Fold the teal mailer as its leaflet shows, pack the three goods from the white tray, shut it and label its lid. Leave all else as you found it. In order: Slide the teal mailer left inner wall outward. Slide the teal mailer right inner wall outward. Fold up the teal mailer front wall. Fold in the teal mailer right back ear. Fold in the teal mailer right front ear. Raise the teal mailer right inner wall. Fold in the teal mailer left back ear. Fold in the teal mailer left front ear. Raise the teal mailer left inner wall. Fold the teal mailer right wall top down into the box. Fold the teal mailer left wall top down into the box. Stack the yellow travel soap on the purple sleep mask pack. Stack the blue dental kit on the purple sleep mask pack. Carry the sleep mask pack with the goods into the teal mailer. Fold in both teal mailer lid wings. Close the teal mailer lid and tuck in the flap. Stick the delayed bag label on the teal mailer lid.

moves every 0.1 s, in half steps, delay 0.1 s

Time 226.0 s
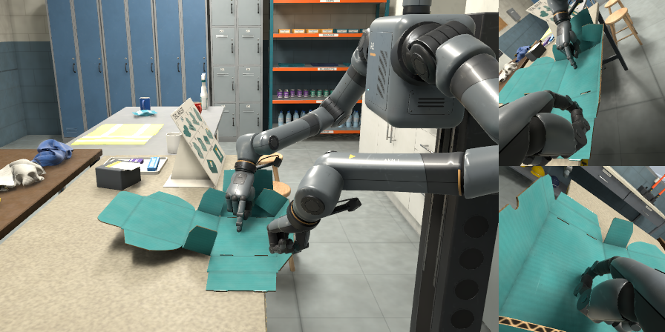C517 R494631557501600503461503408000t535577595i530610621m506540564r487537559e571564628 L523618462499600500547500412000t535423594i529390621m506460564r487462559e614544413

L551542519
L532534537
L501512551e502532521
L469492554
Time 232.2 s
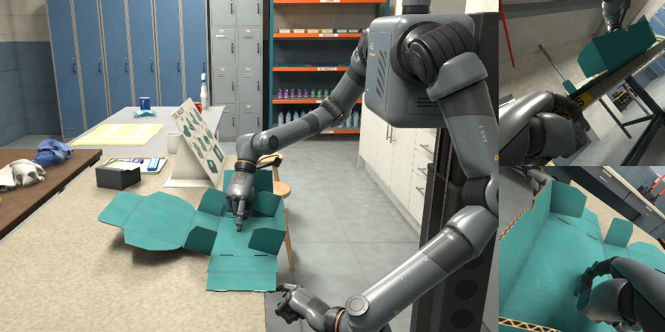C517 R494631557501600503461503408000t535577595i530610621m506540564r487537559e572564628 L514649468448571548552571452000t535423594i529392621m506460564r487462559e613574448

L475418526498532499500
L475414526498532496500
L474414515493530492500i500497499e487468435
L472412504489528492500e478462426
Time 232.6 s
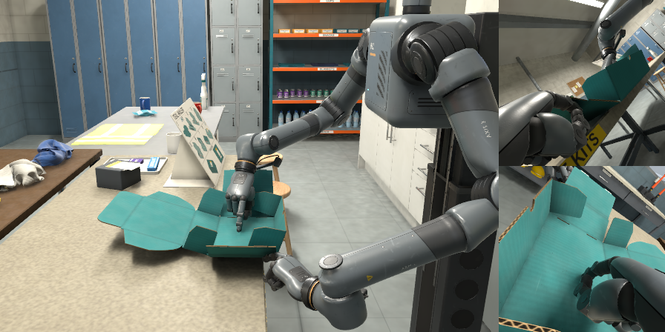C517 R494631557501600503461503408000t535577595i530610621m506540564r487537559e571564628 L510630473462573556541568439000t535423594i529392621m506460564r487462559e612569436

L476422509484526491500i500497498e473460432
L480436523481524488500i500497498
L484446538477522488500
L488456546476522489500
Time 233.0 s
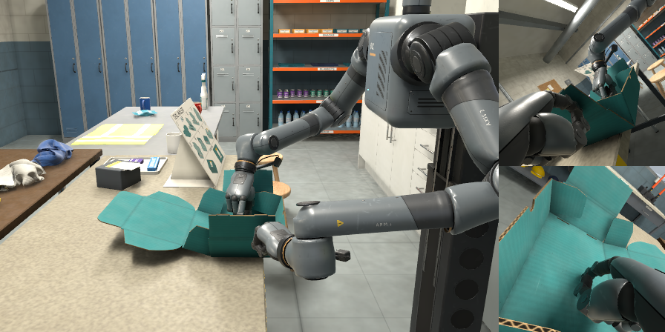C517 R494631557501600503461503408000t535577595i530610621m506540564r487537559e571564628 L507615477478584550533554423000t535423594i529391620m506460564r487462559e605560422

Ri499489503 L493476532
L494492505497504498500
L487490468497504498500i500499500
Ri499488503 L477478435494506498500
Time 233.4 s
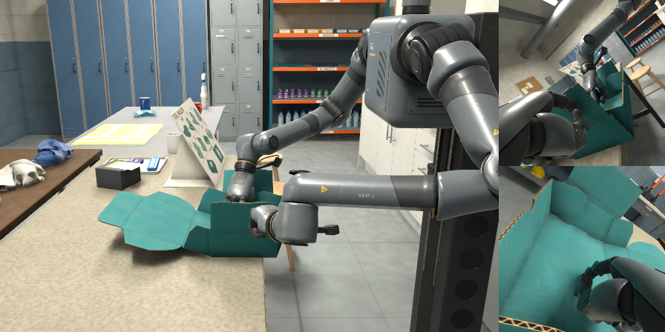C517 R494631557501600503461503408000t535577595i530610620m506540564r487537559e571564628 L506611478484588544529547417000t535423594i530390620m506460564r487462559e600556418

L474466428491510496500
L478458436485514494500i500499500
L481448443479516494500
Ri499488504 L483444452479516494500e462450467
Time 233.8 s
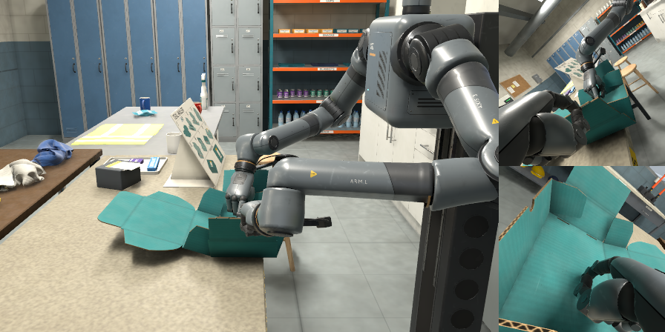C517 R494631557501600503461503408000t535577595i530610620m506540564r487537559e571564628 L502602463490593536522537410000t535423594i530389620m506460564r487462559e594549412

L488464473486512495500i500501500
hold
Ri499488504 L497502500
hold
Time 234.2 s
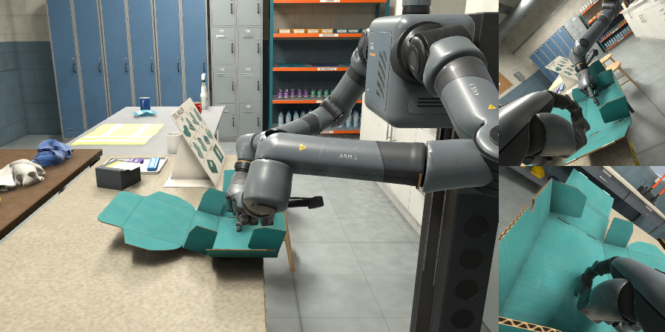C517 R494631557501600503461503408000t535577595i530610621m506540564r487537559e571564628 L501597459494595530518531407000t535423594i530390620m506460564r487462559e590545409

hold
Lt500506508i500501501m500501504r500501501
Lt497527523i500502502m500500522r501503514
Lt489564531i500503503m500473552r500490545
L496502499t486574520i500504502m500440553r497452559
Lt486559505m500442534r495436545
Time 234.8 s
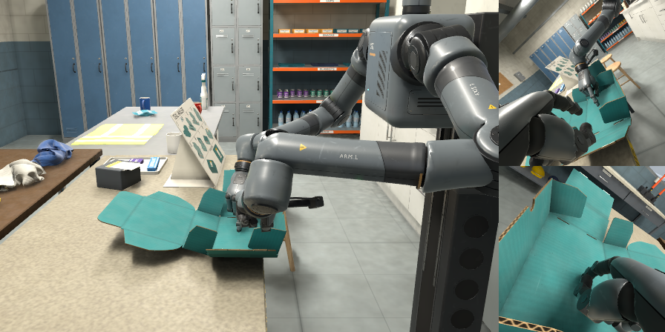C517 R494631557501600503461503408000t535577595i530610621m506540564r487537559e571564628 L501597459494595530518531407027t529464624i529391622m506450605r488462592e590545409

Lt491535496r495442516
Lt495516496m500482499
Lm500490499r499487498
hold
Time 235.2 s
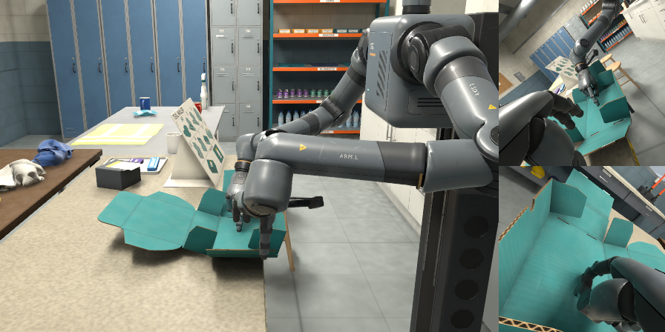C517 R494631557501600503461503408000t535577595i530610621m506540564r487537559e571564628 L501597459494595530518531407096t518511622i529394623m506397625r482396622e590545409

hold
Lm500499500
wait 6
Ri499487503
hold
hold
L471510538494506495500t500489502i499510502m500505500r500505500
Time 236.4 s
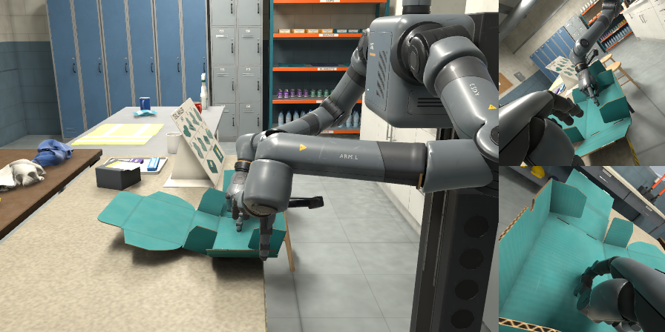C517 R494631557501600503461503408000t535577595i530610620m506540564r487537559e571564628 L501597459494595530518531407096t517513622i529394623m506393625r482393622e590545409

Ri499487504 L447516577484512491500
Ri499487504 L433518592483514490500t500491501i499509501m500505500
R504526511i499487504 L433518592483516490500t500495500i500505500m500505500r500503499
L436516592483516490500t500496500i500504500m500505500r500503499
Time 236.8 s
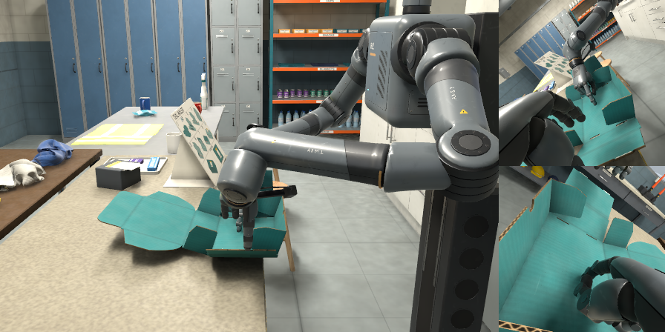C517 R494631557501600503461503408000t535577595i529610620m506540564r487537559e571564628 L492599472501597522512522403085t517502624i528404625m506398625r482398622e575548412

Ri499487504 L438516589483514490500t500495500i500505500m500505500r500504500
R504526508 L438518589484514491500t500494500i500505500m500505500r500505500
L439518587484514491500t500495500i500505500m500505500r501506500
Ri499487504 L445518579486512492500t500495500i500505500m500505500
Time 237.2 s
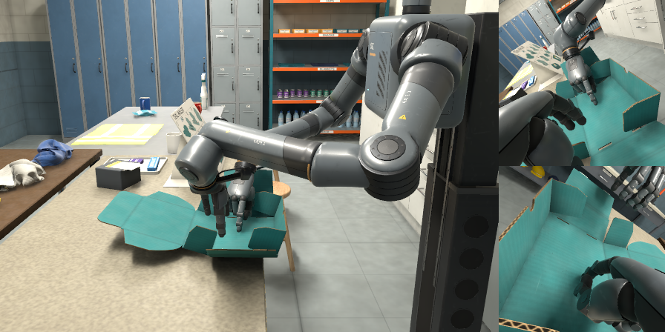C517 R494631557501600503461503408000t535577595i530610620m506540564r487537559e571564628 L478604494513599507500507400071t517496624i527411625m506405624r483404621e545552431

L455520563489508494500t500495500i500505500m500505500r500505500
L474524535492504497500i500505500m500505500r500505500
L489528512498502499500t499496500i500505500m500505500r500505500
L494528501t499496500i500505500m500505500r500505500
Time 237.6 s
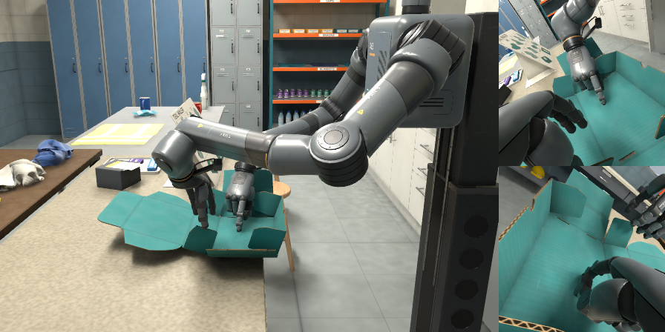C517 R494631557501600502461503408000t535577595i530610620m506540564r487537559e571564628 L471608505518598498495499400060t517490624i527417625m506411624r484410621e536552442

L497528500i500505500m500505500r500505500
Ri499487504 L497530500t500497500i500505500m500505500r500505500
L497530500t500497500i500505500m500505500r500505500
L496528499t500497500i500505500m500505500r500505500
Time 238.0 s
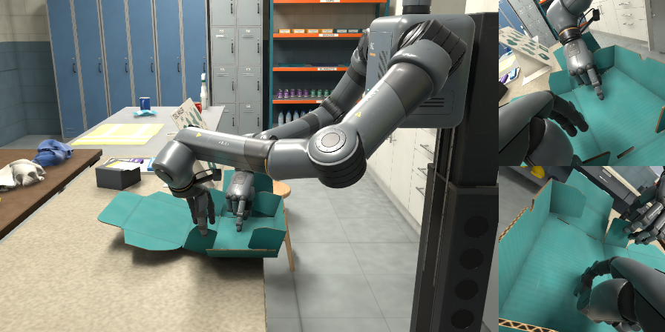C517 R494631557501600503461503408000t535577595i529610621m506540564r487537559e571564628 L471614505517598499495500400050t517487624i526423625m506418625r484416621e536553444

L496526499t500497500i500505500m500505500r500505500
L497518500t500496500i500505500m500505500r500505500
L497508500t500496500i499505500m500505500r500505500
Ri499488504 Lt500496500i499505500m500505500r500505500
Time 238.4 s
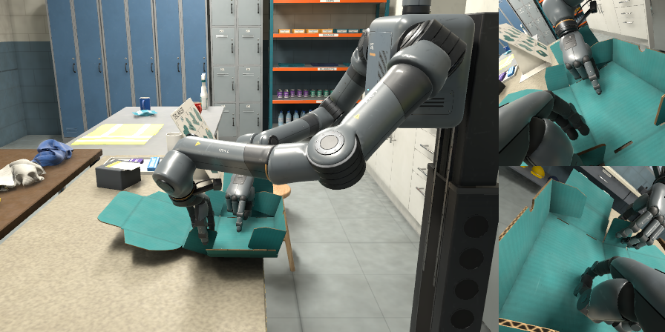C517 R494631557501600502461503408000t535577595i529609621m506540564r487537559e571564628 L471618505517599499495500400041t517483624i526429625m506423625r485422621e536554445

Lt500496500i499505500m500505500r500505500
Lt500496500i499505500m500505500r500505500
Lt500496500i499506500m500505500r500505500
Lt500495500i499506500m500505500r500505500
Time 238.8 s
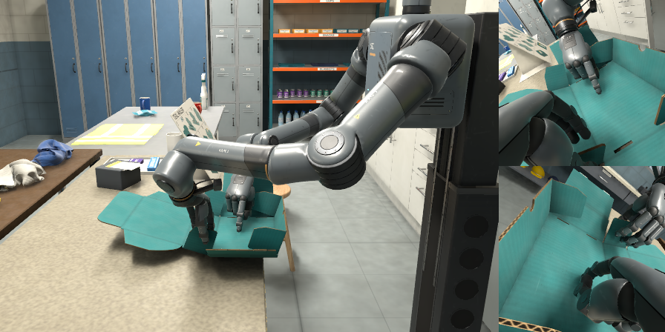C517 R494631557501600502461503408000t535577595i529610621m506540564r487537559e571564628 L471618505517599499495500400028t517478624i525436625m506430625r485429621e536554445

Ri499489503 Lt500495500i499506500m500505500r500505500
Lt500495500i499506500m500505500r500505500
Lt500495500i499506500m500505500r500505500
Lt500495500i499506500m500505500r500505500
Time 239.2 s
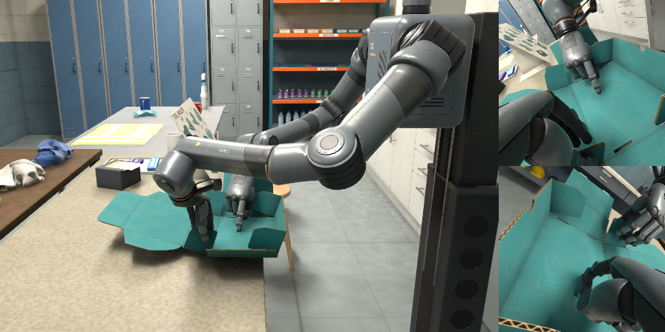C517 R494631557501600503461503408000t535577595i529610621m506540564r487537559e571564628 L471618505517599499495500400016t517473624i524443625m506436625r486435621e536554445

Lt500495500m500505500r500505500
Lt500494500i500503499m500505500r500505500
Lt500494500m500505500r500505500
Lt500494500m500505500r500505500
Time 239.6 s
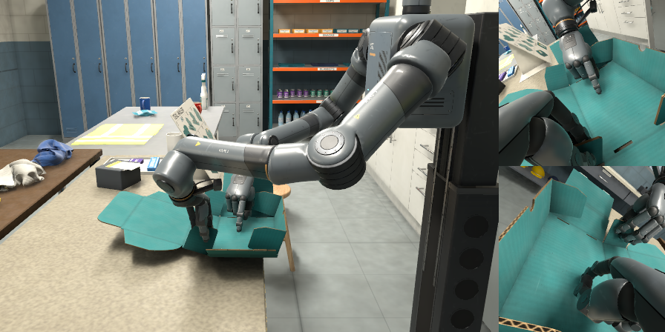C517 R494631557501600503461503408000t535577595i530610621m506540564r487537559e571564628 L471618505517599499495500400006t517467624i524448625m506442625r486440621e536554445

Lt500500499m500505500r500505500
Lt501489496i499507497m500502498r501508500
Lt503478491i499514494m500504497
Lt504469485i498519491m500506495
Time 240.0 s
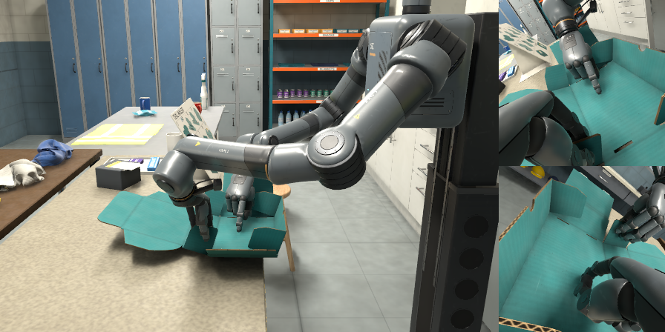C517 R494631557501600503461503408000t535577595i530610621m506540564r487537559e571564628 L471618505517599499495500400000t517464623i524449624m506447624r487448621e536554445

Lt504471487m500506497r501506497
L511502498500498510500t504475490i499516493m500505498r501507497
L530504497500494527500t503478491i499514494m500504499
L542508497501492536500t503479492m500503499r500505498
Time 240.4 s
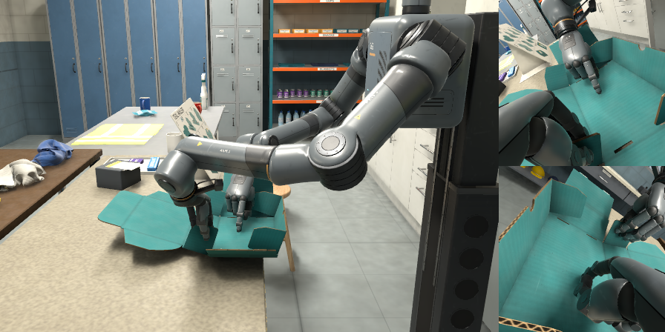C517 R494631557501600502461503408000t535577595i530610621m506540564r487537559e571564628 L472618505511599500496500400000t516462623i524449625m506448623r487449622e542556439

L546514499501492536500t503480492i499513494
L543522503502492534500t504481493i499512495m500502499
L541526506504494535500
L538532506504492535500t504482493i499511495m500501499
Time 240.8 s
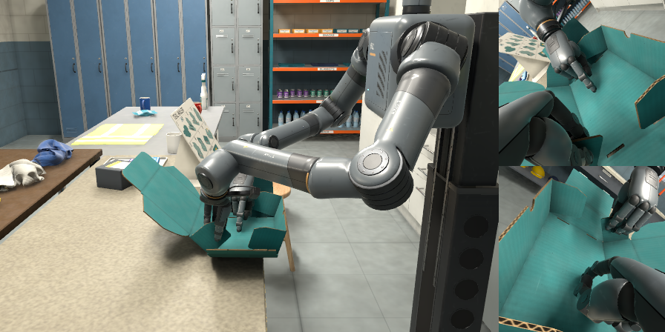C517 R494631557501600503461503408000t535577595i530610621m506540564r487537559e571564628 L479619506485599501501501400000t515463623i524449625m506448623r487448622e555559431

L534538505505492534500
L529540504504494528500t504483494
L519538504503496520500
R504526508 L510530503502498511500
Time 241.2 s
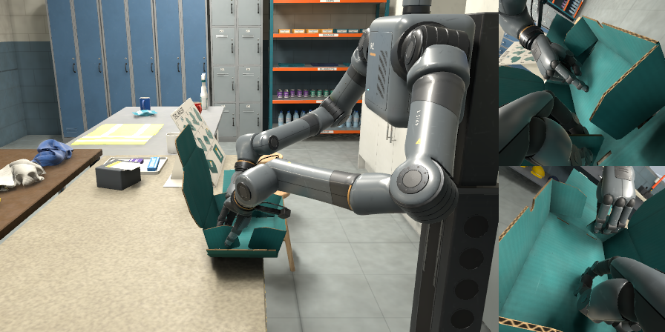C517 R494631557501600503461503408000t535577595i530610621m506540564r487537559e571564628 L485624507459591502505504400000t515462623i524448625m506447623r487449622e571564428

Ri499488503 L504520501
L502514501
hold
Lt505484494i499514494m500501500
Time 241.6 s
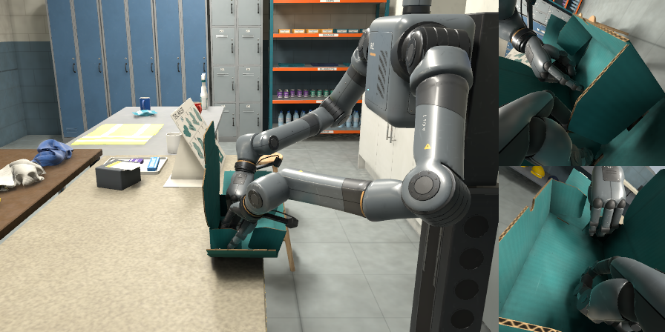C517 R494631557501600503461503408000t535577595i530610620m506540564r487537559e571564628 L487626507453588502505506400000t516462623i524448625m506447623r487450621e576566428

R504502511 L500512500
R506460512
R504420515507498498500i499489503e500480523
R506402522502496501500i501504499
